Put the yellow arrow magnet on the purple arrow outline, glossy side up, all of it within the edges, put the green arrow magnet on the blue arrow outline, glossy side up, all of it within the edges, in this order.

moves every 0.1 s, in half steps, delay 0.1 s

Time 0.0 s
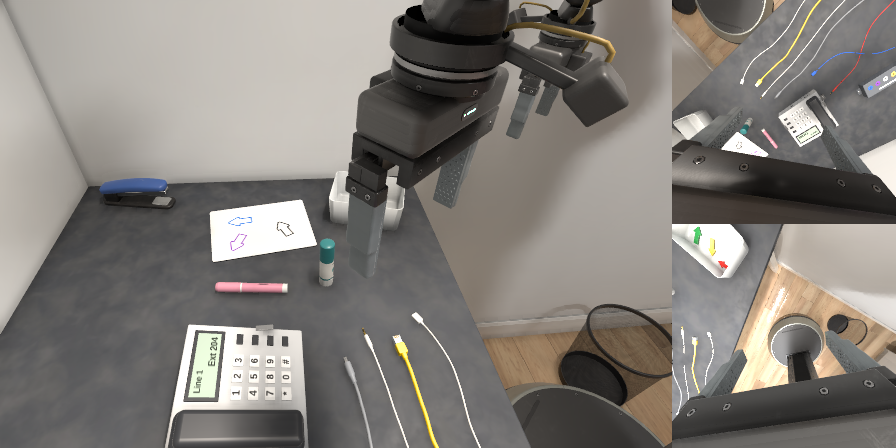C542 R585576400500600500568500573110e633466417 L518557310500600500432500427110e542467256

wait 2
L501498502502502499500
L503496503506504498500
L504494505509508496500
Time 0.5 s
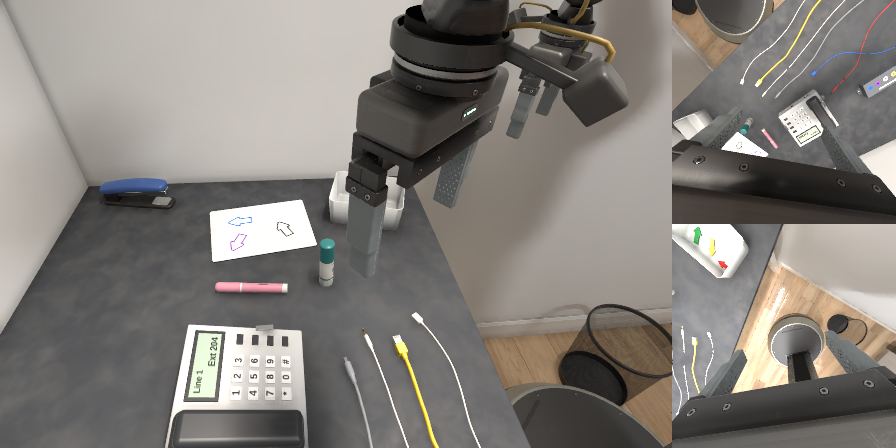C542 R585576400500600500569500573110e633466417 L518557310500600501431501427110e542467255

L505492507512510498500e509502478
L504488509516514496500e512500474
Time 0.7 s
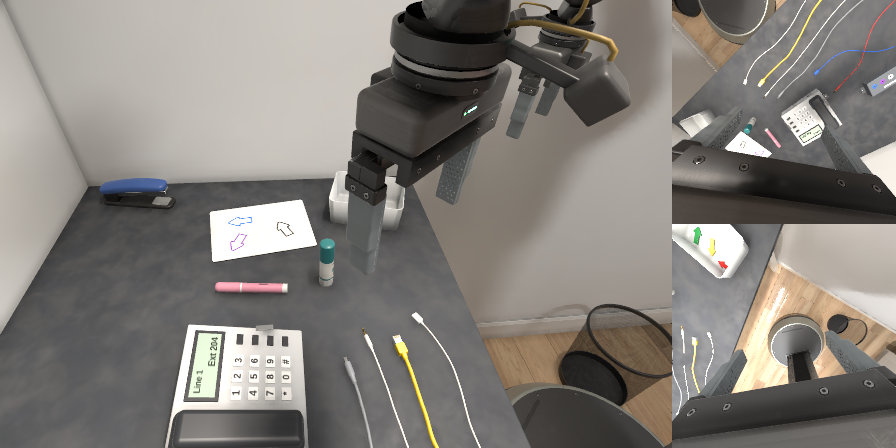C542 R585576400500600500569500573110e633466417 L519557310501600504430504429110e542468253

L507484512520516497500e515504467
R503500501 L508480516524520495500e514514458
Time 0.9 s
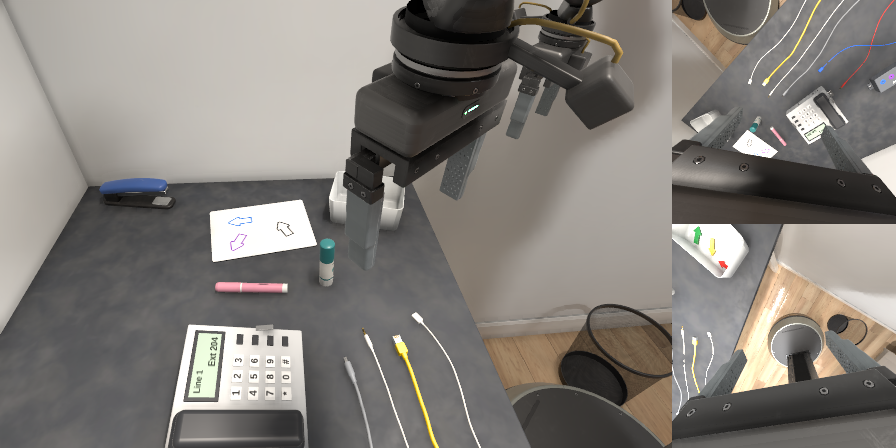C542 R585576399500600500568500573110e633466417 L519556311503600508427508433110e543468251

L510476520528526496500e517518453
L511472524533530498500e516522451
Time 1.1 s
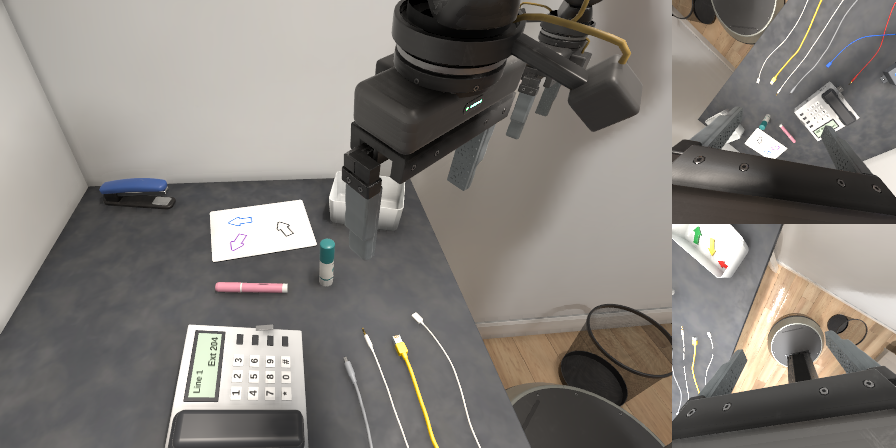C542 R585576400500600500568500573110e633466417 L520554313505599516422514438110e545469247

L512468526539532500500e518526446
L515462529541536502500e518532444
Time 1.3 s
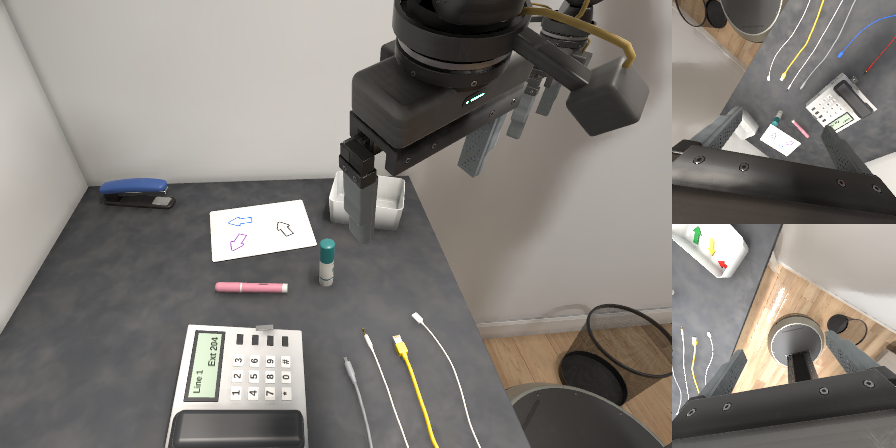C542 R585576400500600500568500573110e633466417 L520551315508596526417521448110e546471243

R500500500 L516456532544540505500e516538447
L517450534548544510500e516546447
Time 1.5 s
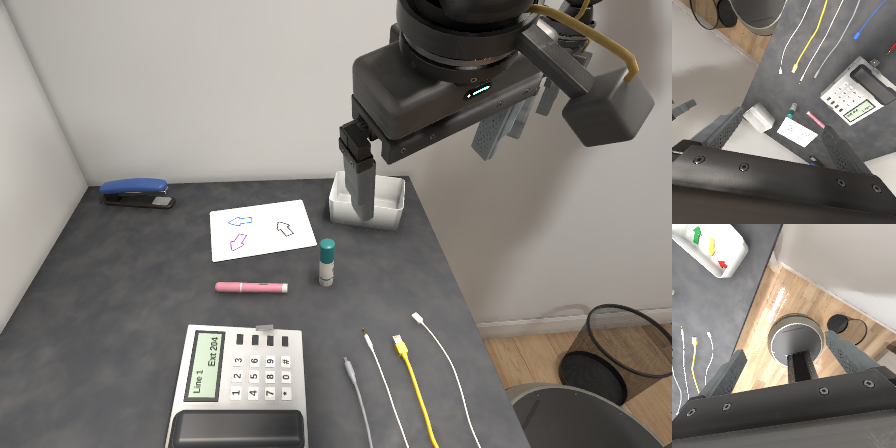C542 R585576399500600500568500573110e633466417 L522548318511592538411527462110e548474237

L517446534554546512500e514554446
L518446530556544513500e509564450
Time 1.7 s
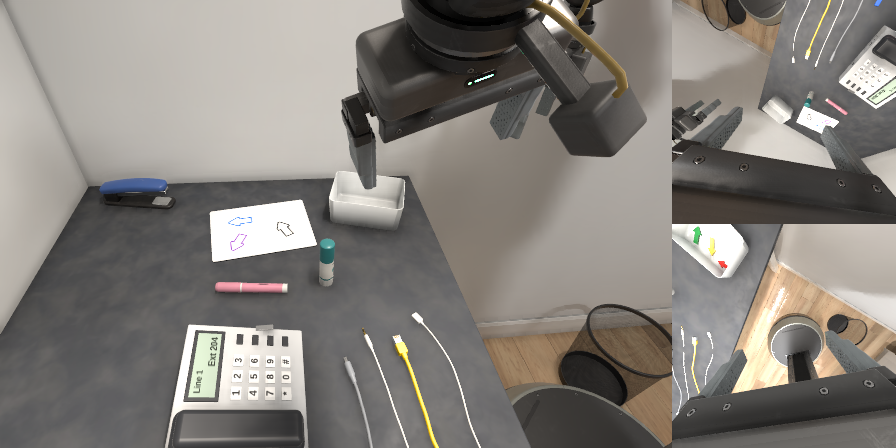C542 R585576399500600500568500573110e633466417 L524543321515585551406529480110e550478232

L516448526558540512500e504574454
L510456522557534509500e496588461
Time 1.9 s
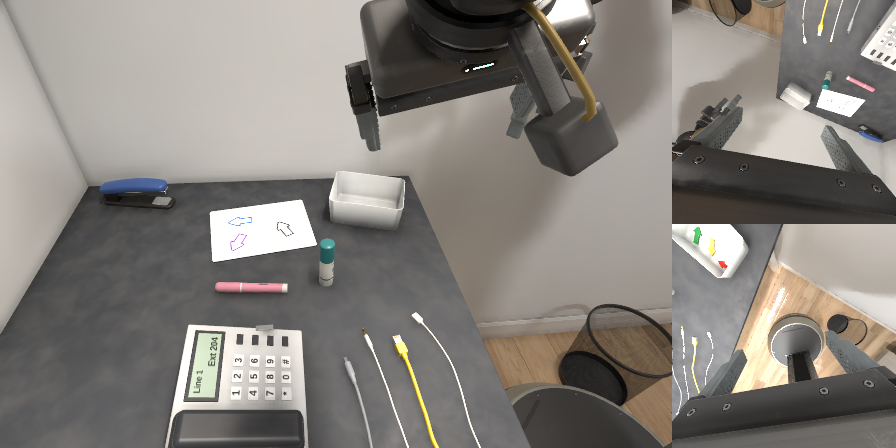C542 R585576400500600500568500573110e633466417 L525537324521575563403526501110e551484227

L501472519553524499500
L491494521546516487500
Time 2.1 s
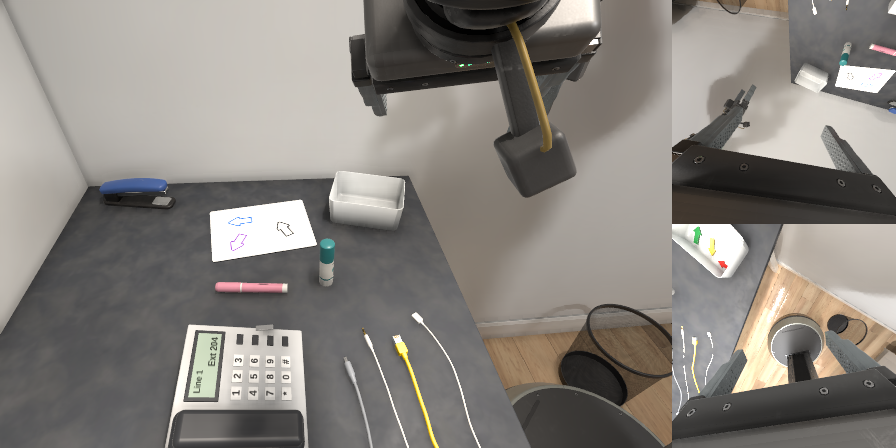C542 R585576399500600500568500573110e633466417 L527533326527562574404521517110e551492222

L483522530536508471500e461624510
L482550543524504457500e452630531
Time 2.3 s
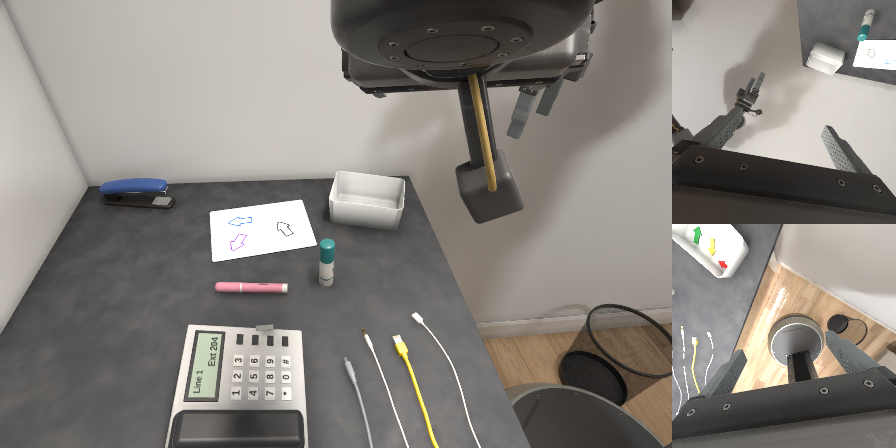C542 R585576399500600500568500573110e633466417 L526531328533548581406520527110e549503221

L489568562514504446500e446630555
L500580579504508441500e437618577
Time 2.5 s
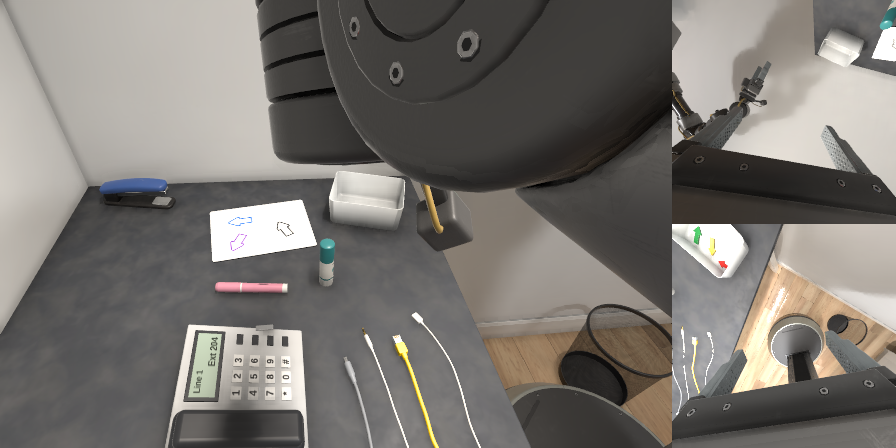C542 R585576399500600500568500573110e633466417 L524535332540536584410530531110e544515223

L516576601496514444500e435598599
L532574614489520447500e435582618
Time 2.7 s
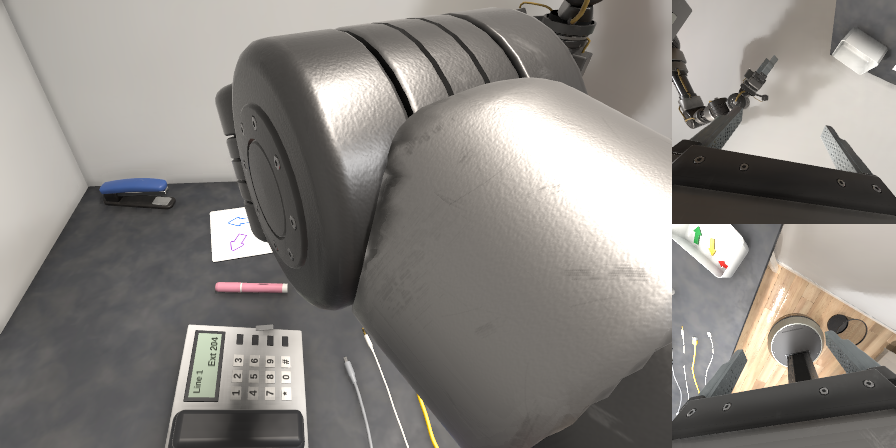C542 R585576399500600500568500573110e633466417 L523543339549524584418547534110e538528230

L548566623482526451500e440564636
L563558628476530458500e442538648
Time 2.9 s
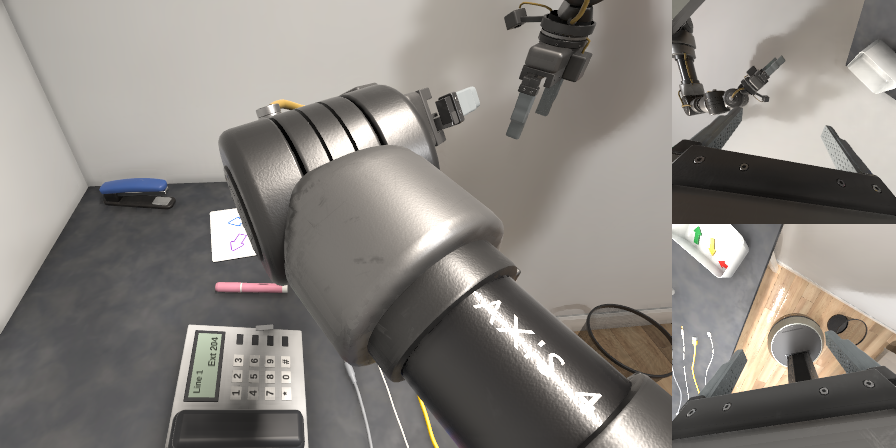C542 R585576399500600500568500573110e633466417 L526551350558517580431562537110e532536242

L576550628469532469500e449514656
L582540623464534477500e459492663
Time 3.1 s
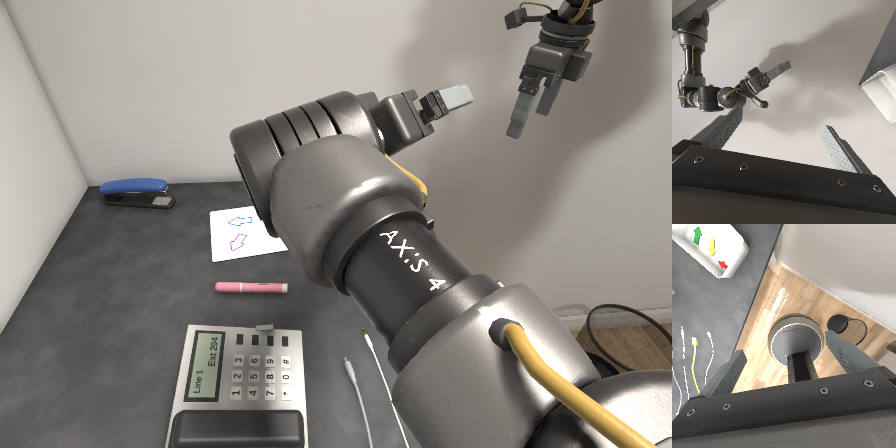C542 R585576400500600500569500573110e633466417 L532557363569513572446575539110e526541256

L585534613460534485500e469472663
L584530603456532495500e480452663
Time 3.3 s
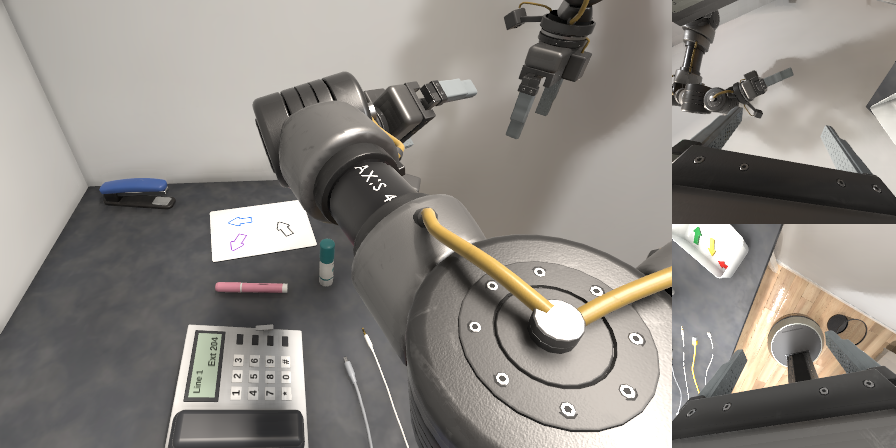C542 R585576400500600500569500573110e633466417 L540561375578514561457583535110e522541272

L574526590455528504500e494438654
L566522578452526514500e507422655
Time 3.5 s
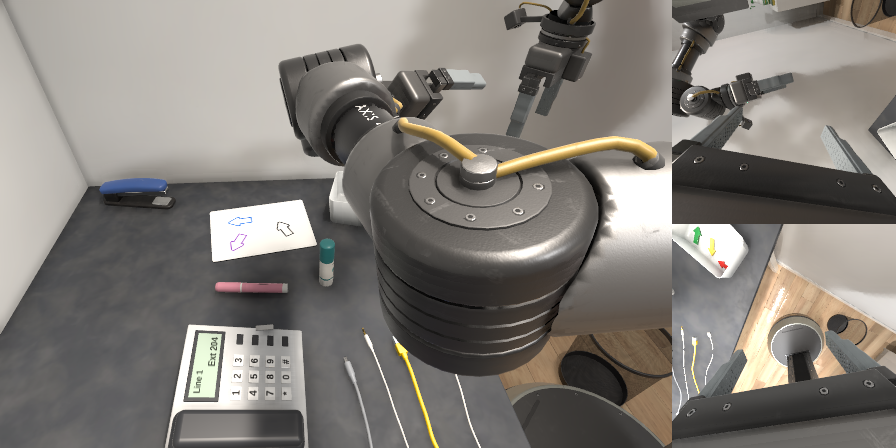C542 R585576400500600500569500573110e633466417 L548564385585520549463589527110e519537289

L552520564452522520500e519408642
L537512552453516528500e531402629
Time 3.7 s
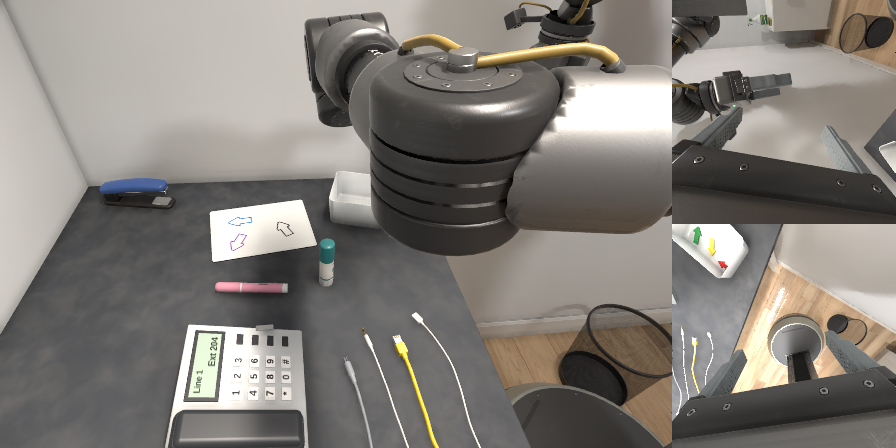C542 R585576400500600500568500573110e633466417 L555567393588530537463591516110e520530304

L521508544455510534500e541400615
L503502537459506539500e553398606
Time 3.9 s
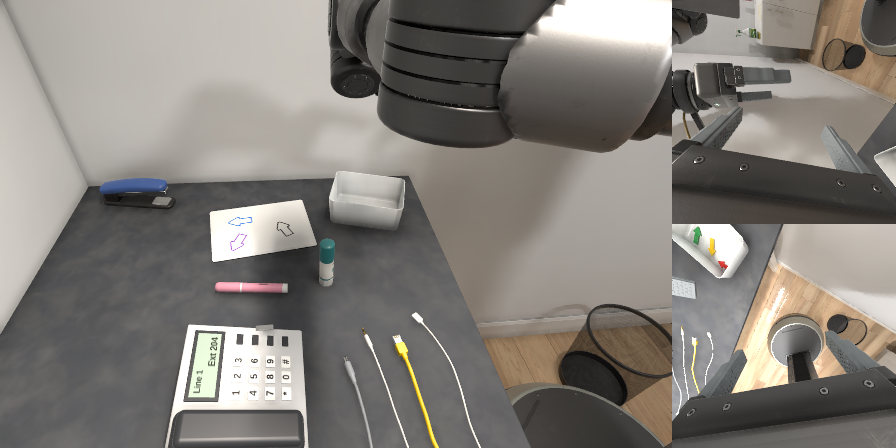C542 R585576400500600500568500573110e633466417 L559568399587542525455589504110e523520317

L485498533462502542500e560400597
L466494530466496547500
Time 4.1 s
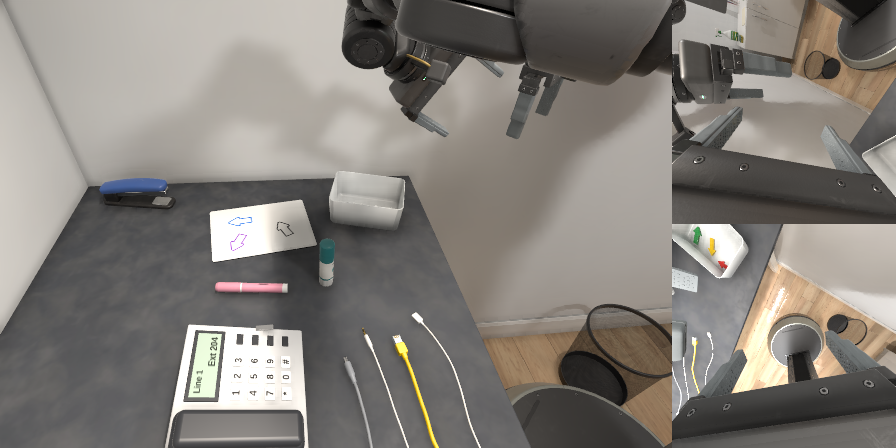C542 R585576400500600500568500573110e633466417 L560569403581556516444583493110e527510328

L452494525474494550500
L436494522479492553500
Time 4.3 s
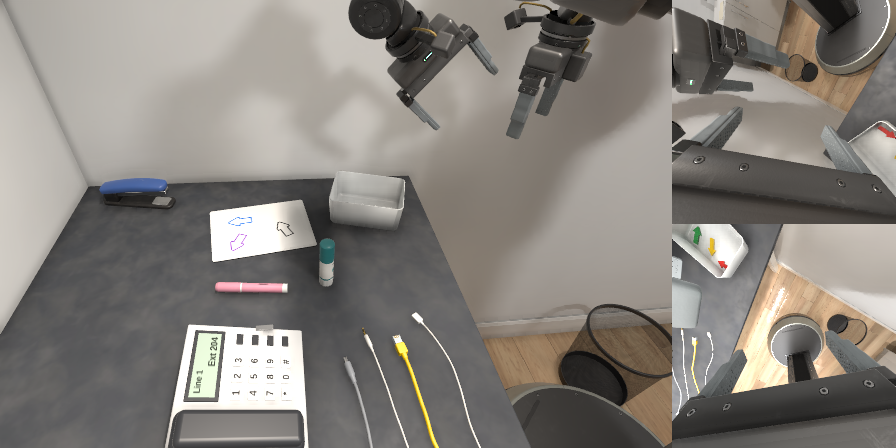C542 R585576400500600500568500573110e633466417 L557568406572569509433572483110e534501337

L423494518485492552500
L414492515490494553500
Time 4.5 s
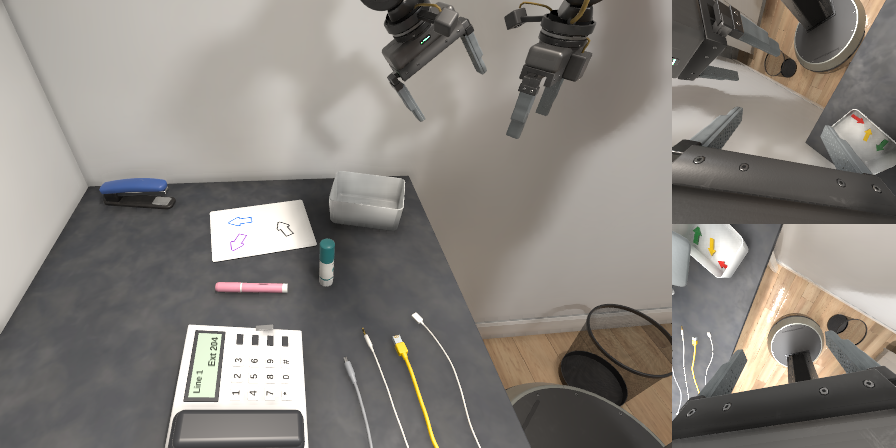C542 R585576400500600500569500573110e633466417 L551567408558581505422557476110e540494343

L410490510494496551500
L414488509496498546500
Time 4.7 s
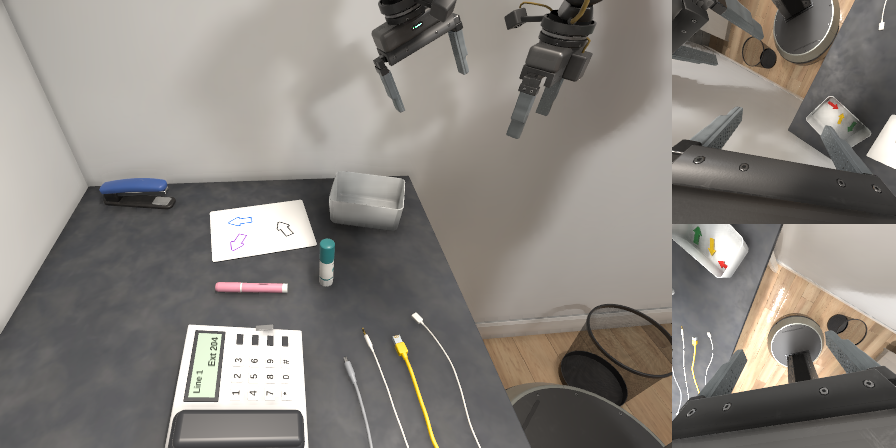C542 R585576400500600500568500573110e633466417 L542566410542590503414542472110e546490348

L419484507496498542500e534490528
L427482504497500537500e529496526
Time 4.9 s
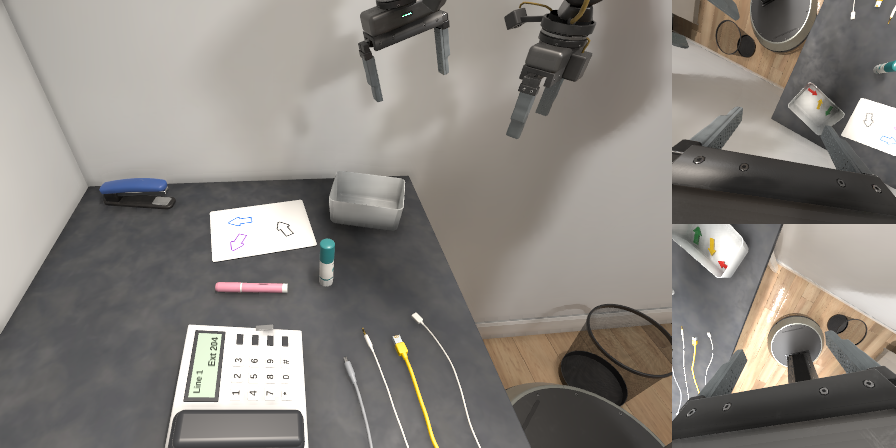C542 R585576400500600500568500573110e633466417 L534565411527596502408527470110e550487351

L441482501497500533500e522498519
L453484500497502527500
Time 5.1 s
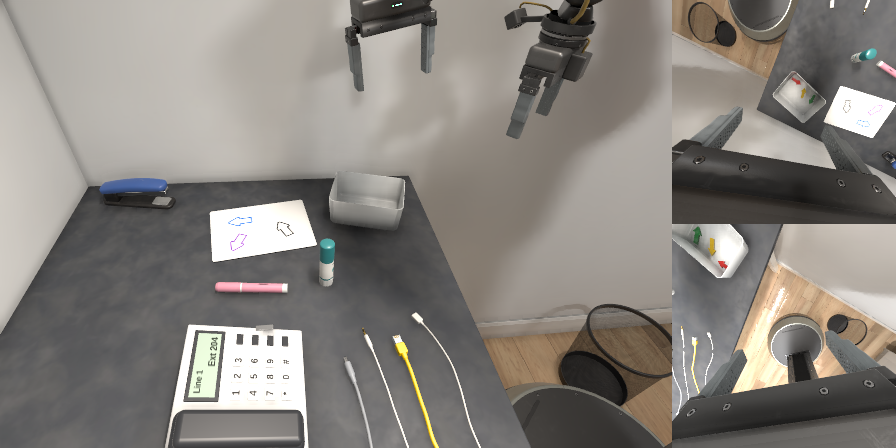C542 R585576400500600500568500573110e633466417 L526563411514599501406514470110e553487354

L468488499498502518500
L481490501500500511500
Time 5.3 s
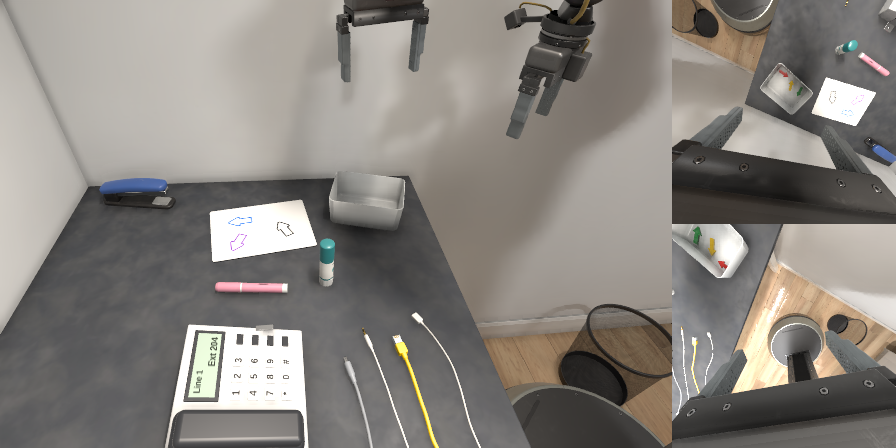C542 R585576400500600500568500573110e633466417 L521561411505600500405505470110e555486355

L492496501500500504500
L498500501
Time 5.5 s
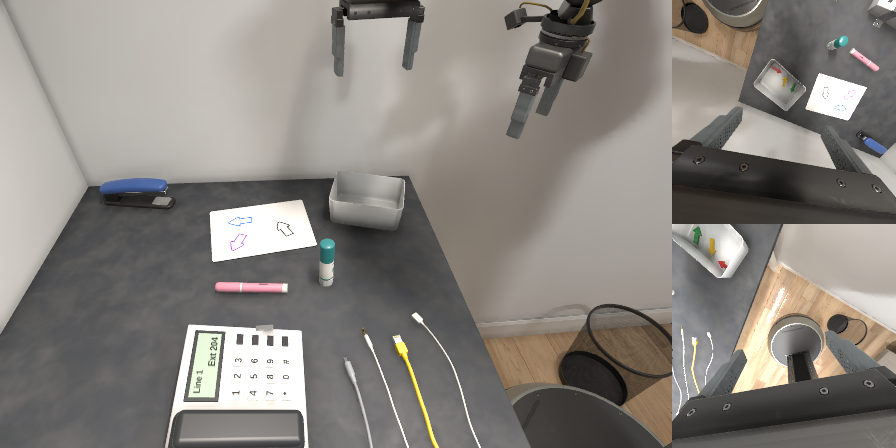C542 R585576400500600500568500573110e633466417 L519560411501600500405501470110e556486356

hold
hold
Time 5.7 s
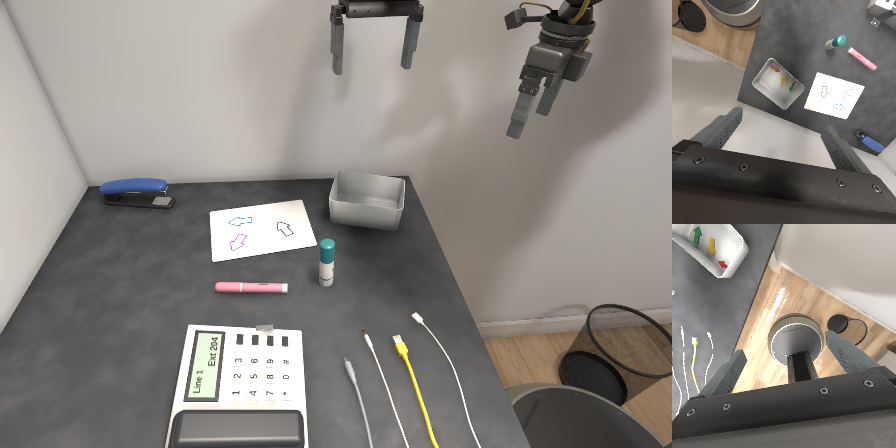C542 R585576399500600500568500573110e633466417 L518560411500600500405500470110e556486356

hold
L502512499500500500460
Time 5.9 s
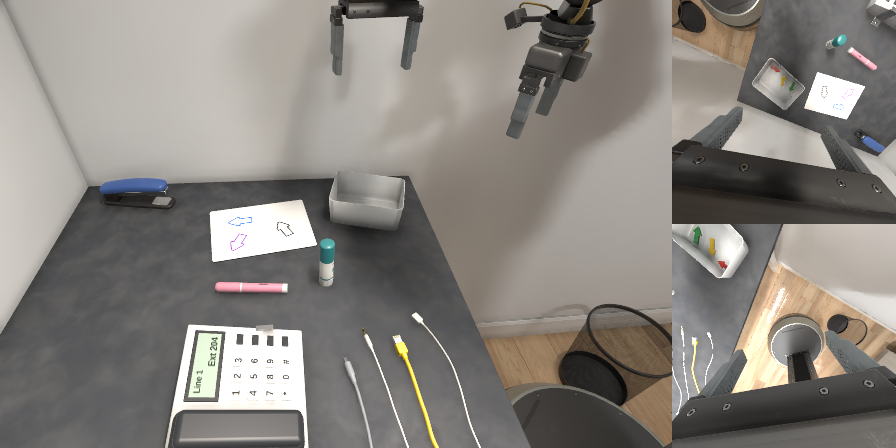C542 R585576400500600500568500573110e633466417 L518560411500600500404500470110e556486356

L502524499500500500460
L504532499500500500460e487522500
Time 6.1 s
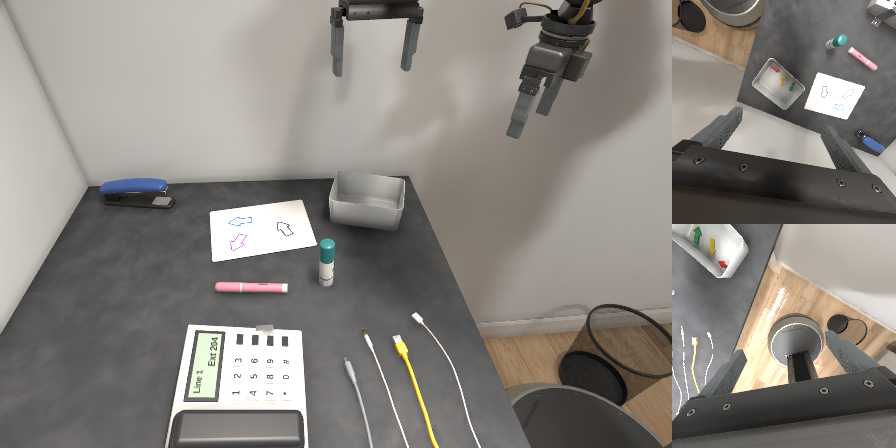C542 R585576400500600500568500573110e633466417 L519561411500600500405500470110e556486356

L502532499500498500460
L502532499500498500460
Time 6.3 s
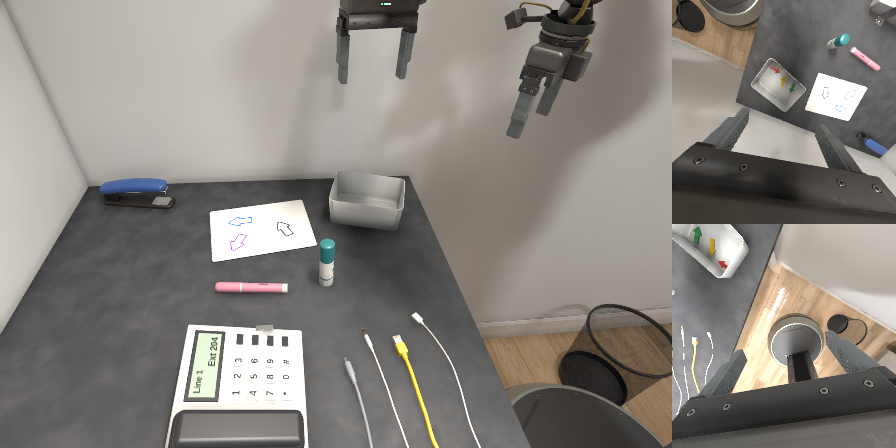C542 R585576400500600500568500573110e633466417 L519564411500600500405500470086e555488356

L501530497500498500460
L503532497500500500460
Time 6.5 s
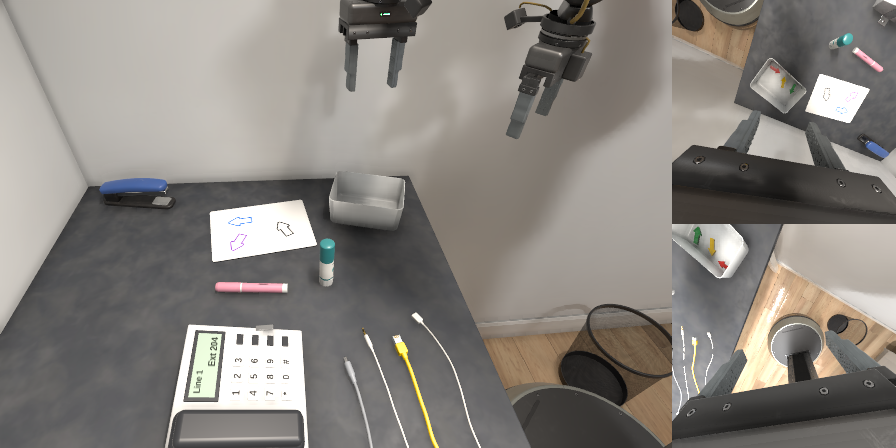C542 R585576400500600500568500573110e633466417 L519568411500600500405500469057e554491356

L504532499501500502471
L504532499
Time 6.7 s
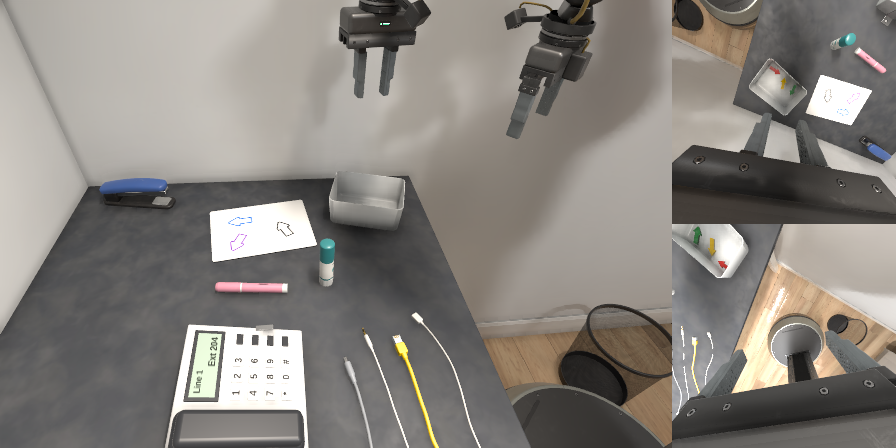C542 R585576400500600500568500573110e633466417 L519571411500600500405500469028e552492356

L502532499500498500500
L502532499
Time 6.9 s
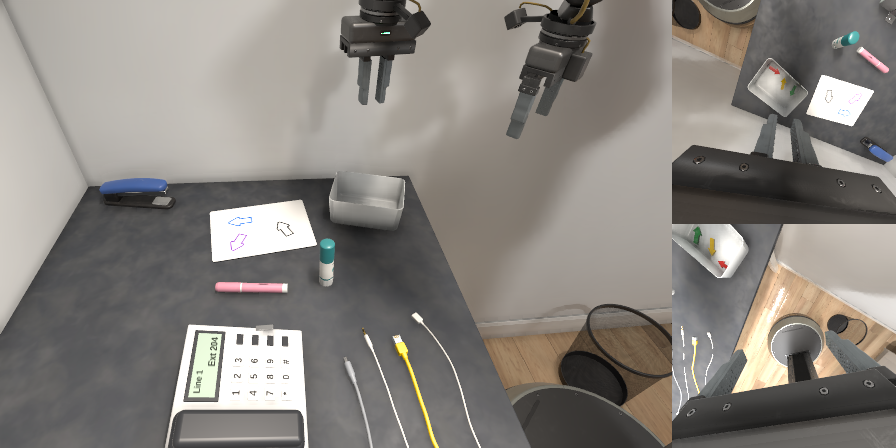C542 R585576400500600500568500573110e633466417 L519574411499600500405499469021e551493355

L503530501
L504528499
